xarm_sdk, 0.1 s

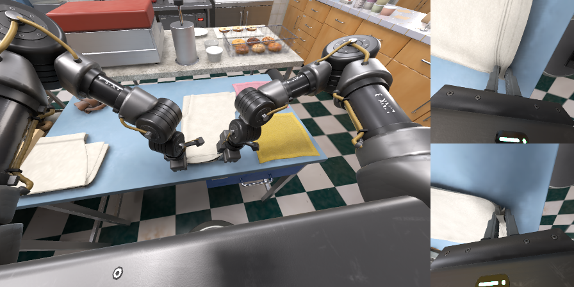R 424 -80 857, 19 28 -94, -98 0 -20, 15. L 420 72 856, 23 -6 -97, -97 0 -23, 15. Base. Head -9 54. Camera 120 -11 1376, 58 -9 -81, -15 -99 0
right.set_servo_cartesian([423.7, -79.8, 857.3, -168.0, 15.9, -86.6])
right.set_gripper_position(113)
left.set_servo_cartesian([419.7, 71.5, 856.3, -166.8, -3.4, -90.7])
left.set_gripper_position(116)
base.move(0.0, 0.0, 0.0)
head.move(-8.5, 54.3)

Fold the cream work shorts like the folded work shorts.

right.set_servo_cartesian([427.6, -80.4, 854.2, -167.0, 15.7, -86.3])
right.set_gripper_position(82)
left.set_servo_cartesian([423.7, 71.8, 854.1, -165.7, -3.0, -90.8])
left.set_gripper_position(77)
head.move(-8.4, 54.3)
